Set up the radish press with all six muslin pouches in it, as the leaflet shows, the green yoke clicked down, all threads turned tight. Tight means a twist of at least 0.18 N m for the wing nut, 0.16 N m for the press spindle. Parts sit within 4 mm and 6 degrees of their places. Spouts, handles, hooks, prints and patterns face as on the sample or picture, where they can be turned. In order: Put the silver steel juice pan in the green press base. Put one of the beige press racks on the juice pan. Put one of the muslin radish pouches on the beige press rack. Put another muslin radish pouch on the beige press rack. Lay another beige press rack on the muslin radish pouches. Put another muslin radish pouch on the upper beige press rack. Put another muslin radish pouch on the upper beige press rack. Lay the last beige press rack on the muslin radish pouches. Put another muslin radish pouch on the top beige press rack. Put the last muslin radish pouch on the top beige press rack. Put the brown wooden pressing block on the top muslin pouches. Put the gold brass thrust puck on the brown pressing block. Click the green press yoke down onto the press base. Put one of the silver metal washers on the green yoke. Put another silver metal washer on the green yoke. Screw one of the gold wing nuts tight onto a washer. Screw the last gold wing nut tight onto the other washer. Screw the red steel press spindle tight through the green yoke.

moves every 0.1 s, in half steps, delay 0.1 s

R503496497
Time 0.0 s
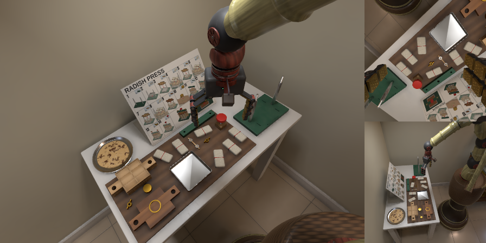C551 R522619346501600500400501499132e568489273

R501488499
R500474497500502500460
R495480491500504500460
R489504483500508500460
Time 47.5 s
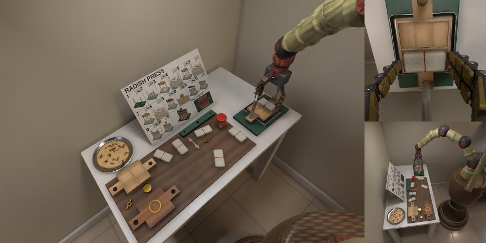C551 R590675417500600500439500579092e587536337

R432406468
R428408466500502500500
R426410465
R422426463
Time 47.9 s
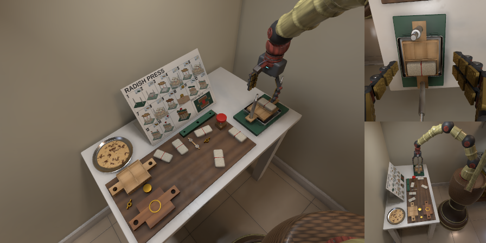C551 R576657411500600501440499580101e581522327

R417448460
R408486457
R403518454
R400540454
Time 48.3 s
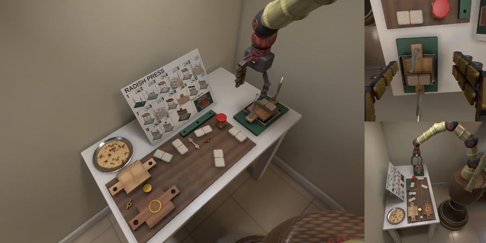C551 R559646404501600501440499580101e573515318

R403544454499502501500
R403546454
R403546451
R401544452500500503500
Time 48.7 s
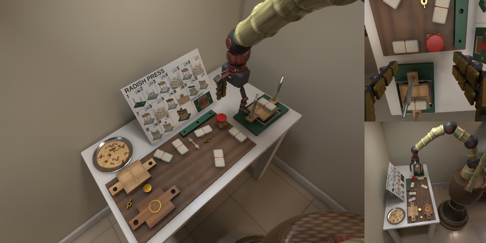C551 R539656394501600500441500581101e563517317

R403544454
R403544454
R401544455
R401542455500502503500
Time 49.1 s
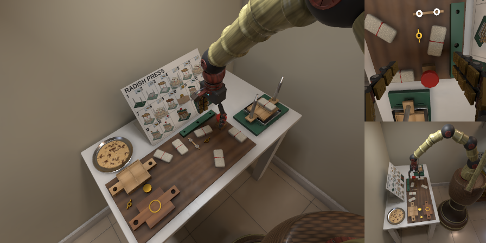C551 R518666385501600500441500581101e551522317

R403544454
R406544454
R411540457
R426532465
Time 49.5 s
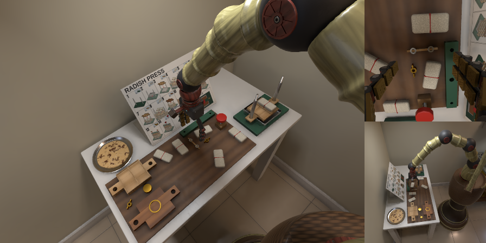C551 R498675376500600500441500581101e538529316

R446522474
R465514483
R479506489
hold
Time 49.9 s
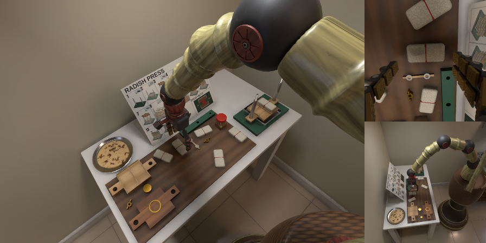C551 R485681371500600500441500581101e530534314

hold
hold
R503514497
R503532497
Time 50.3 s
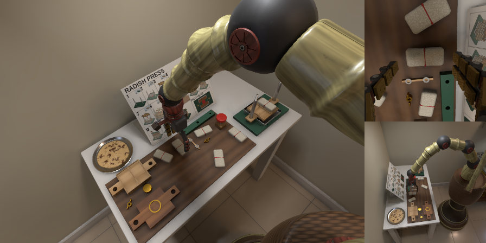C551 R484682370500600500441500581101e530535314

R506542497
R503534500
R503526497
R501518499
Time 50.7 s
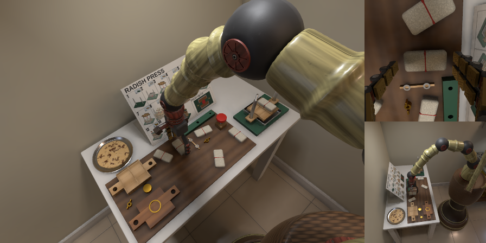C551 R484689370500600500441500581101e528540316

hold
R501500499
hold
R501496499500500500479
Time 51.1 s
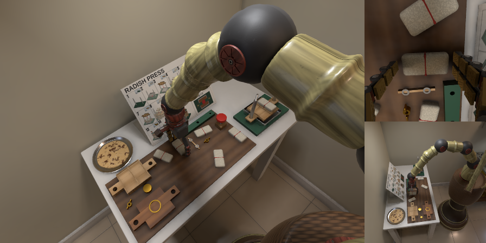C551 R484692370500600500441500581101e527542317

hold
hold
hold
hold
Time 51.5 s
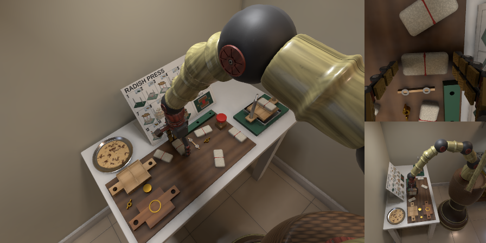C551 R484692370500600500441500581101e527542317

hold
hold
hold
hold
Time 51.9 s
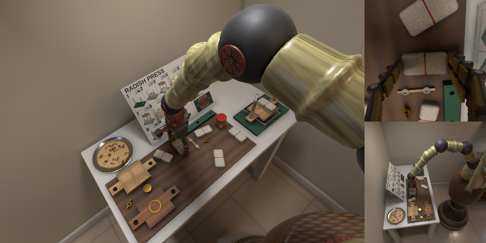C551 R484692370500600500441500581082e527542317

hold
R503480497
R508462500
R529440511
R555430518
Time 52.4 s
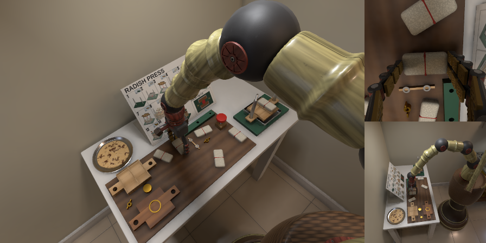C551 R485689370500600500441500581081e528539316

R578428528
R589434535
R598440538
R598440538501498499500
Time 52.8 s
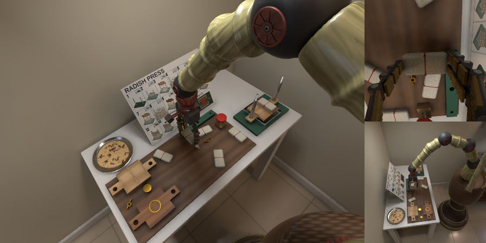C551 R499676376499600500441499581081e539529316

R598438538
R596438536
R598438538
R598440538
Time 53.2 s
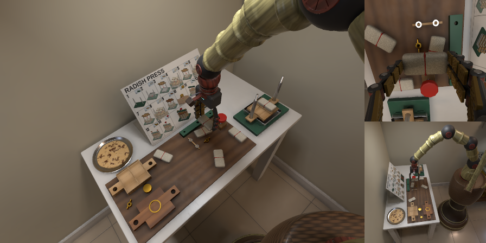C551 R518664384499600501441499581081e552521315

R598438538
R598438538499498499500
R598438538
R598440538
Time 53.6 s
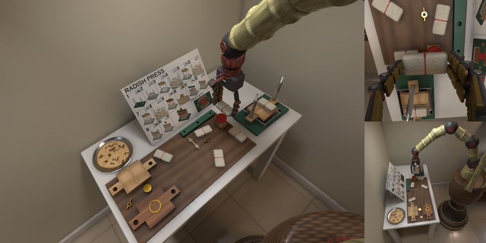C551 R538653392499600500440499580081e563515315

R599446539
R603454541501498499500
R607472540
R607486542
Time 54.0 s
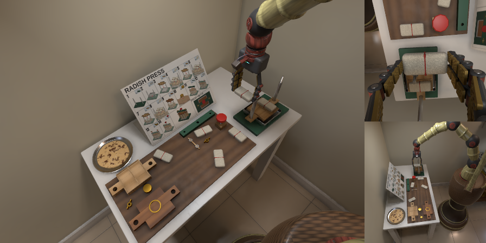C551 R558642400499600500440499580081e573512315

R599508539
R584530532
R555560518
R528584510
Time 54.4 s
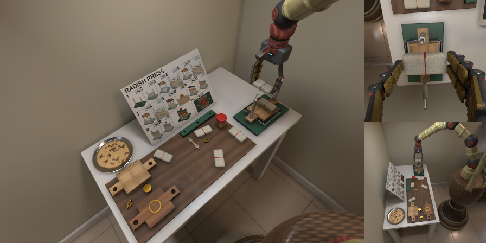C551 R577644408499600500439500579081e582515320

R508602500
R501602499
R500586497
R500564497
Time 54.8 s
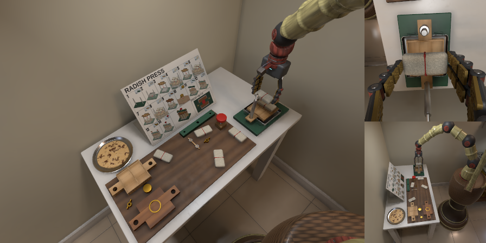C551 R581663410500600500439500579081e583525329

R500540497
R499522496
R500508497
R500500497
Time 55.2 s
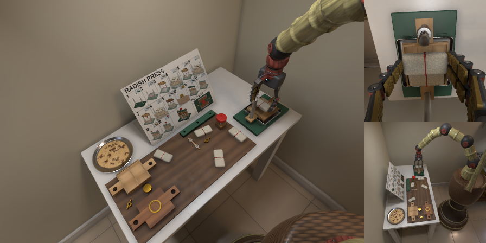C551 R581673410500600500439500579081e583531333

hold
hold
R503512500
R503526500
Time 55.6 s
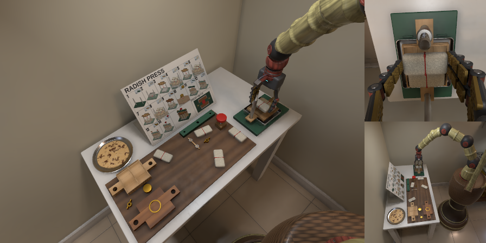C551 R581674410500600500439500579081e583531333

R501534499
R500528500
R501520499
R503514497501500499511
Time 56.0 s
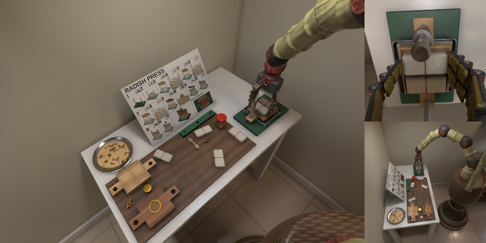C551 R581680410500600500439500579081e583536335

hold
hold
hold
hold
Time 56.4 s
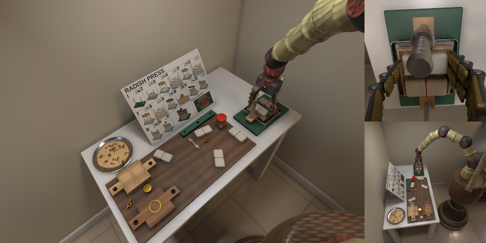C551 R581682410500600500439500579082e583537336

hold
hold
hold
hold
hold
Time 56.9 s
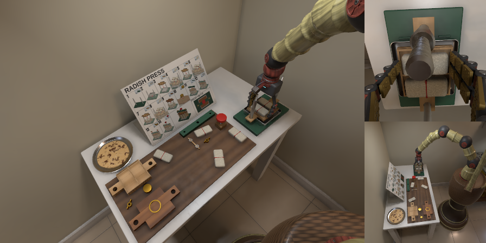C551 R581682410500600500439500579093e583537336

hold
hold
R499480496
R490464493500500500526
R467454482
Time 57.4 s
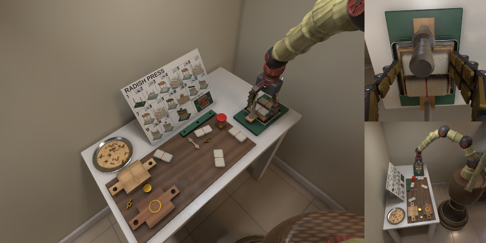C551 R581680410500600501439500579093e583536336

R443460468
R420472454
R406482448
R400492445499500501500
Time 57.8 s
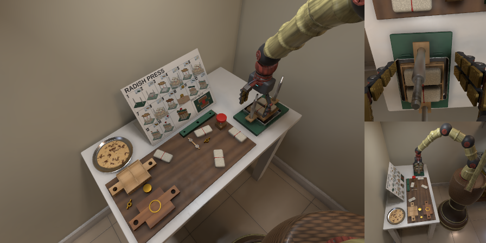C551 R568674403501600501439500579110e577529330

R399492447
R400494445
R400494445
R400498445499498501500
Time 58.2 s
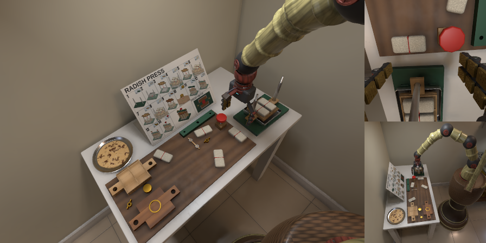C551 R547673392501600501439500580119e566525324

R400498445
R400500445
R400500445
R400502445
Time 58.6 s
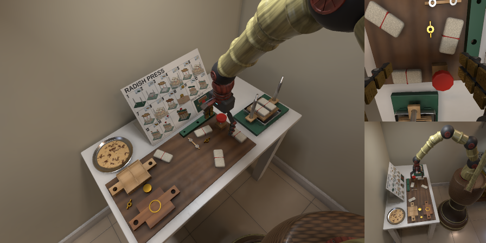C551 R526673381501600501439500579119e555524318

R402502447500498503500
R402504447
R402506447
R400506445
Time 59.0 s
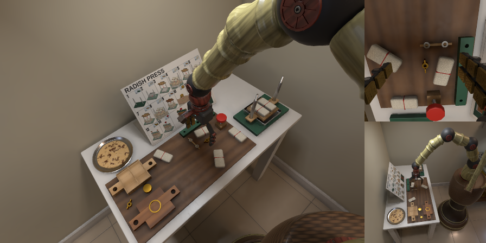C551 R505675371501600501438500579119e544525313

R400504445
R399502447
R400504445
R400504445
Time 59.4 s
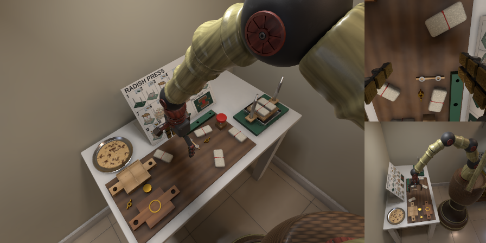C551 R485677360501600501438500579119e532527308

R402504447499498501500
R402504447
R400504445
R400502445
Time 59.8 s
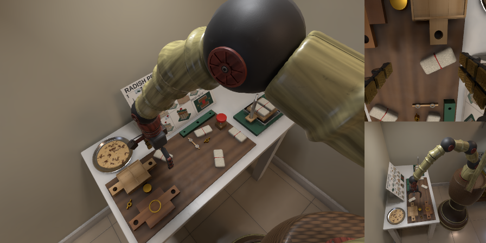C551 R464678349501600500437500578119e521532302

R402502447
R406502448
R411504451
R429502459500498503500
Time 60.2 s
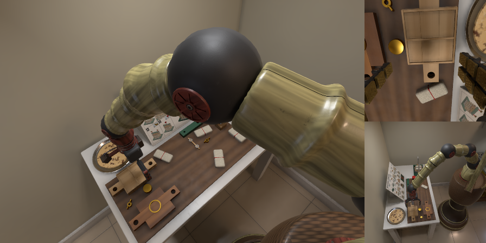C551 R444680339501600500438500578119e510538296

R447500470
R468498480
R481498488
R492496494
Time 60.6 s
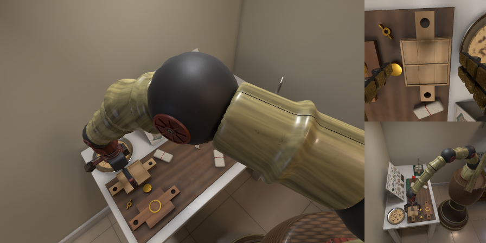C551 R433681333500600501437500578119e504542293

hold
hold
hold
R501512499
R501526499
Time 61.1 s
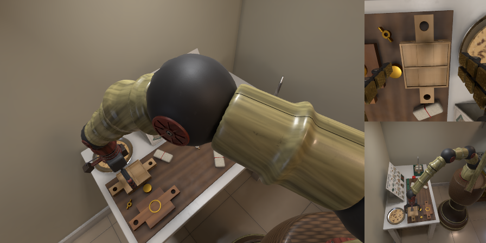C551 R433680333500600500437500578119e503543292

R504536499
R503532500
R503524497
R503514497
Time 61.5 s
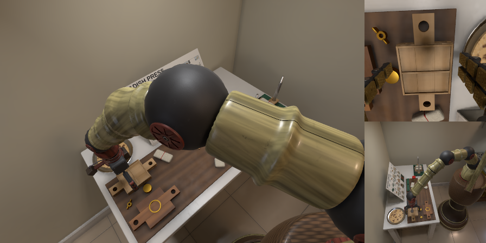C551 R433687333500600500437500578119e502547293

R503506497
hold
hold
R501496499500502500470
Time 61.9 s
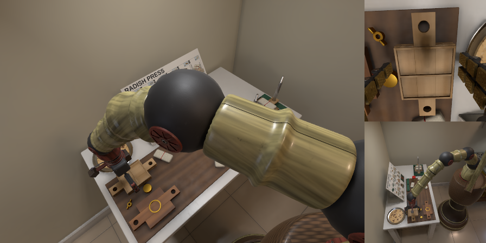C551 R433690333500600500437500578119e501549294

hold
hold
hold
hold
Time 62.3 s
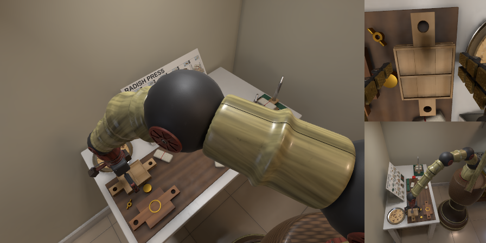C551 R433690333500600500438500578118e501549294

hold
hold
hold
hold
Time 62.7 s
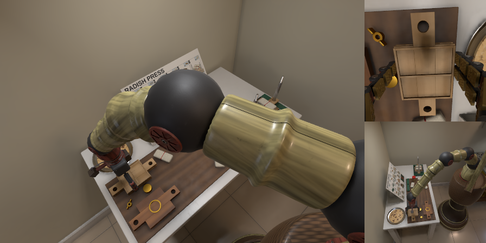C551 R433690333500600500438500578102e501549294

hold
hold
hold
hold
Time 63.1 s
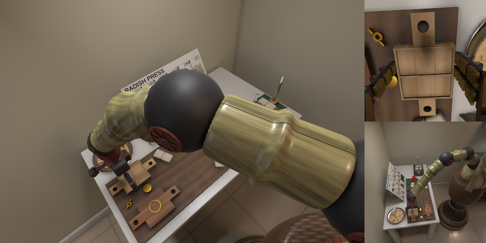C551 R433690333500600500438500578102e501549294

hold
R504480499
R510462502
R532444514
R561440528
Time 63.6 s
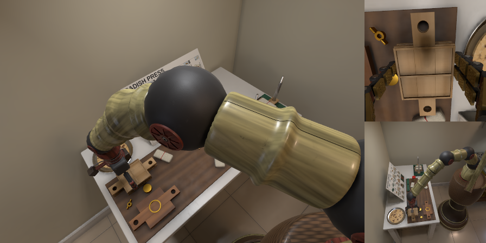C551 R433687333500600500438499578101e502546293

R585444541
R597452549
R601458551
R601458551
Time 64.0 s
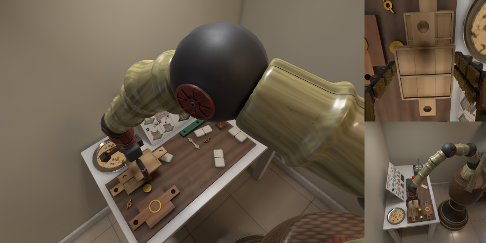C551 R448676341499600500438499578101e513535296

R603458549
R604458551
R604460551
R603460552
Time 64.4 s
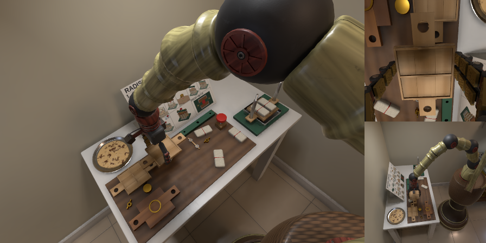C551 R468669352499600500438499578101e526525300

R603460552500502497500
R603458552
R603458549
R601458551501500499500
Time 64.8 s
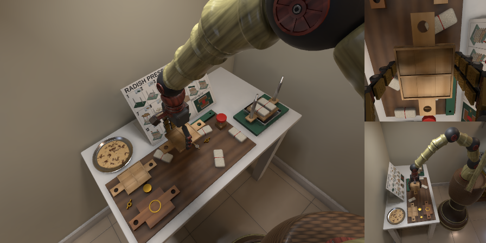C551 R489661362499600500438500579101e538518303

R603458552
R603458552
R604458551
R603460549501502499500
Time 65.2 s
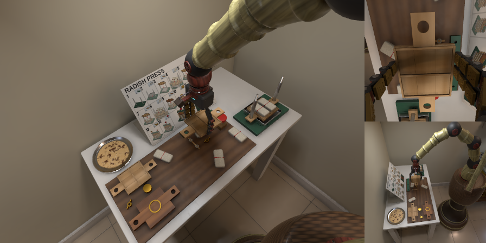C551 R510653373499600500438499579101e550513305

R603460552
R603462552
R604466554
R606476552
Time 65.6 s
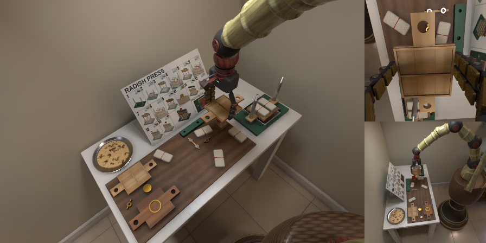C551 R530646384499600500439499579101e561510307

R608486552500502497500
R607492554
R607496554
R607498554
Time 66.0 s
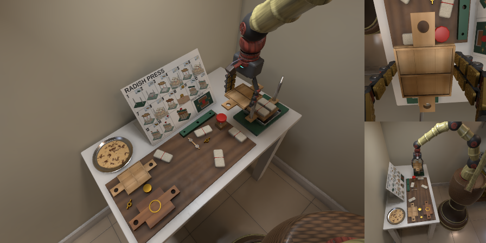C551 R552643395499600500440500580101e571511312

R606496552
R599496548
R579496538
R561496528
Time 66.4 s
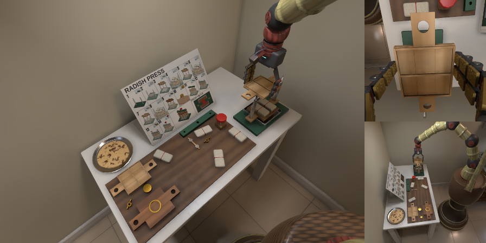C551 R573643406499600500440500580101e580514319

R539498518
R525498509
R511498503
hold
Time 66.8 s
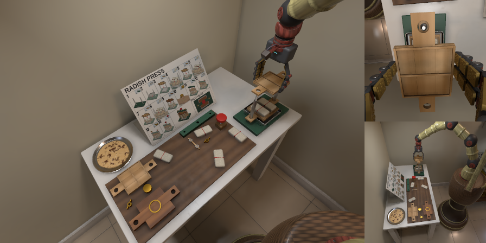C551 R582643411500600500440500580101e584516322

hold
hold
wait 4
R501512499504500496500
R500530497507500493500
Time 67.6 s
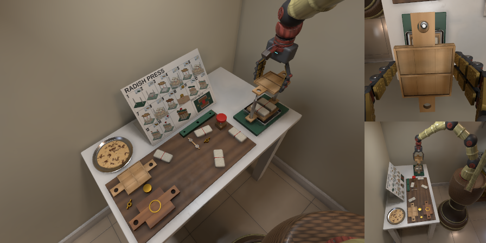C551 R582644411500600500440500580101e584517322

R500544497507500493500
R500544500
R503538497
R503528497500500500500
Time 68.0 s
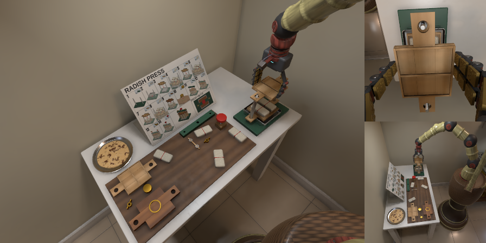C551 R582653411504600504440499580101e582519323

R503516497
R500512497
R501506499
hold
